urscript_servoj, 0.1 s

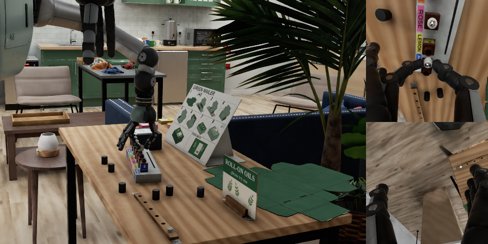R joints 165 55 -134 131 -84 42 63, 365 -303 499, 0 0 -100, 0 100 0, 126, tips 0 -75 145, 23 74 147, 0 74 147, -23 74 147. L joints 78 68 -104 103 -67 -9 -46, 431 406 117, -3 -1 -100, 98 18 -3, 10, tips 0 16 144, 23 -79 145, 0 -12 146, -23 -78 146. Torso joints 851. Base. Camera 487 -1164 566, 5 97 -22, 100 -5 3
servoj([2.8713, 0.9583, -2.3368, 2.2894, -1.4678, 0.7328, 1.0913]) # right
rq_move(0) # right
set_thumb([0.000, -0.075, 0.145]) # right
set_index([0.023, 0.074, 0.147]) # right
set_middle([0.000, 0.074, 0.147]) # right
set_ring([-0.023, 0.074, 0.147]) # right
servoj([1.3562, 1.1911, -1.8138, 1.7896, -1.1716, -0.1487, -0.8103]) # left
rq_move(234) # left
set_thumb([0.000, 0.016, 0.144]) # left
set_index([0.023, -0.079, 0.145]) # left
set_middle([0.000, -0.012, 0.146]) # left
set_ring([-0.023, -0.078, 0.146]) # left
set_torso([0.851])
set_base([0.000, 0.000, 0.0000])

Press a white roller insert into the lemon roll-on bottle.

servoj([2.8704, 0.9578, -2.3376, 2.2884, -1.4678, 0.7318, 1.0903]) # right
servoj([1.3418, 1.1982, -1.8197, 1.7721, -1.1546, -0.1577, -0.8428]) # left
rq_move(255) # left
set_thumb([0.000, 0.010, 0.143]) # left
set_index([0.023, -0.080, 0.145]) # left
set_middle([0.000, -0.003, 0.143]) # left
set_ring([-0.023, -0.078, 0.145]) # left
set_base([0.000, 0.000, 0.0003])
